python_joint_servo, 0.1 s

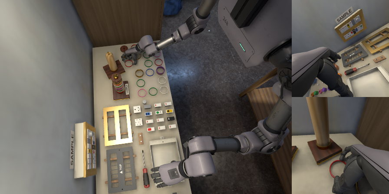R joints -7 12 68 0 -19 60, 424 -376 10, 30 36 -88, 71 -70 -5, 31, tips 15 14 112, 24 78 114, 5 44 69, -11 41 62, -27 38 56. L joints -9 25 121 18 -73 13, 433 359 258, 0 0 -100, -100 0 0, 96, tips 15 12 123, 26 -105 124, 5 -106 125, -16 -106 122, -40 -102 103. Torso joints 720. Base. Camera 505 304 1062, -11 -34 -93, -95 30 0
right.servo_j([-0.128, 0.203, 1.182, 0.007, -0.328, 1.051])
right.gripper.move(0.031)
right.move_thumb(0.015, 0.014, 0.112)
right.move_index(0.024, 0.078, 0.114)
right.move_middle(0.005, 0.044, 0.069)
right.move_ring(-0.011, 0.041, 0.062)
right.move_little(-0.027, 0.038, 0.056)
left.servo_j([-0.156, 0.440, 2.110, 0.315, -1.272, 0.231])
left.gripper.move(0.096)
left.move_thumb(0.015, 0.012, 0.123)
left.move_index(0.026, -0.105, 0.124)
left.move_middle(0.005, -0.106, 0.125)
left.move_ring(-0.016, -0.106, 0.122)
left.move_little(-0.040, -0.102, 0.103)
torso.move(0.720)
base.move(0.000, 0.000, 0.000)

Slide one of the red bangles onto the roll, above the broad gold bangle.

right.servo_j([-0.151, 0.214, 1.250, 0.014, -0.374, 1.056])
right.gripper.move(0.017)
right.move_thumb(0.016, 0.022, 0.111)
right.move_index(0.023, 0.070, 0.112)
right.move_middle(0.005, 0.044, 0.068)
right.move_ring(-0.011, 0.041, 0.061)
right.move_little(-0.027, 0.039, 0.055)
left.servo_j([-0.157, 0.439, 2.110, 0.314, -1.272, 0.231])
